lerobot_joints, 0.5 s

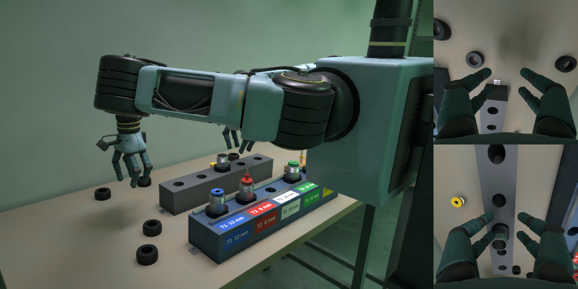R joints 93 30 -97 84 93 -84 -126, 527 -121 151, 0 0 -100, -100 0 0, 38, tips 18 -27 131, 19 27 131, -19 27 131, -19 -27 131. L joints 98 39 -111 73 -79 77 38, 567 257 126, -1 0 -100, 99 11 -1, 45, tips 19 31 131, 19 -31 131, -19 -31 131, -19 31 131. Torso joints 707. Base. Camera -194 631 490, 71 -64 -31, -66 -75 2
{"right_j1.pos": 92.5, "right_j2.pos": 30.1, "right_j3.pos": -97.4, "right_j4.pos": 84.2, "right_j5.pos": 92.6, "right_j6.pos": -83.9, "right_j7.pos": -125.9, "right_grip.pos": 34, "right_thumb_x.pos": 18.4, "right_thumb_y.pos": -27.2, "right_thumb_z.pos": 131.0, "right_index_x.pos": 18.6, "right_index_y.pos": 27.1, "right_index_z.pos": 131.0, "right_middle_x.pos": -18.6, "right_middle_y.pos": 27.2, "right_middle_z.pos": 131.0, "right_ring_x.pos": -18.6, "right_ring_y.pos": -27.0, "right_ring_z.pos": 130.7, "left_j1.pos": 97.6, "left_j2.pos": 39.0, "left_j3.pos": -111.2, "left_j4.pos": 72.9, "left_j5.pos": -78.9, "left_j6.pos": 76.5, "left_j7.pos": 37.7, "left_grip.pos": 41, "left_thumb_x.pos": 18.8, "left_thumb_y.pos": 30.8, "left_thumb_z.pos": 130.7, "left_index_x.pos": 18.6, "left_index_y.pos": -30.7, "left_index_z.pos": 130.6, "left_middle_x.pos": -18.6, "left_middle_y.pos": -30.9, "left_middle_z.pos": 130.8, "left_ring_x.pos": -18.6, "left_ring_y.pos": 30.9, "left_ring_z.pos": 130.8, "t1.pos": 707.4, "forward.pos": 0.0, "left.pos": 0.0, "turn_left.pos": 0.0}

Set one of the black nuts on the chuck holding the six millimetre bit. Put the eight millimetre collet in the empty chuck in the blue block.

{"right_j1.pos": 92.6, "right_j2.pos": 30.2, "right_j3.pos": -97.4, "right_j4.pos": 84.3, "right_j5.pos": 92.6, "right_j6.pos": -84.0, "right_j7.pos": -125.9, "right_grip.pos": 34, "right_thumb_x.pos": 18.4, "right_thumb_y.pos": -27.2, "right_thumb_z.pos": 131.0, "right_index_x.pos": 18.6, "right_index_y.pos": 27.2, "right_index_z.pos": 131.0, "right_middle_x.pos": -18.6, "right_middle_y.pos": 27.5, "right_middle_z.pos": 130.9, "right_ring_x.pos": -18.6, "right_ring_y.pos": -27.1, "right_ring_z.pos": 130.6, "left_j1.pos": 87.8, "left_j2.pos": 30.9, "left_j3.pos": -110.9, "left_j4.pos": 53.8, "left_j5.pos": -78.5, "left_j6.pos": 71.0, "left_j7.pos": 31.3, "left_grip.pos": 41, "left_thumb_x.pos": 18.8, "left_thumb_y.pos": 30.5, "left_thumb_z.pos": 130.6, "left_index_x.pos": 18.6, "left_index_y.pos": -30.5, "left_index_z.pos": 130.7, "left_middle_x.pos": -18.6, "left_middle_y.pos": -30.6, "left_middle_z.pos": 130.9, "left_ring_x.pos": -18.6, "left_ring_y.pos": 30.6, "left_ring_z.pos": 130.8, "t1.pos": 707.4, "forward.pos": 0.0, "left.pos": 0.0, "turn_left.pos": 0.0}
